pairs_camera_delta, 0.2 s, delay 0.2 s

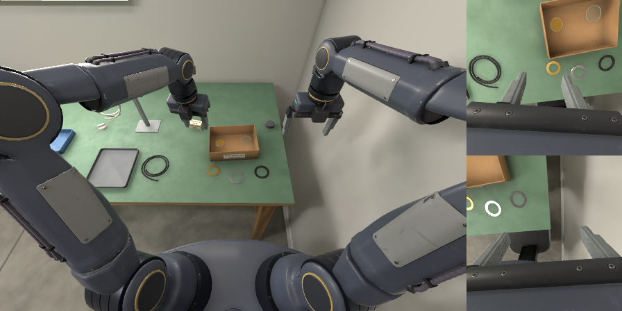R 214 -73 583, 0 58 82, 100 1 0, 110. L -122 -104 655, 6 46 88, 98 14 -14, 55. Camera 708, 0 -58 -82

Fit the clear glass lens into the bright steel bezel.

R: position x=+0 y=+0 z=+0 | L: position x=+64 y=+0 z=+57 rotation rx=+9.7 ry=+10.9 rz=+8.5 grip=-2
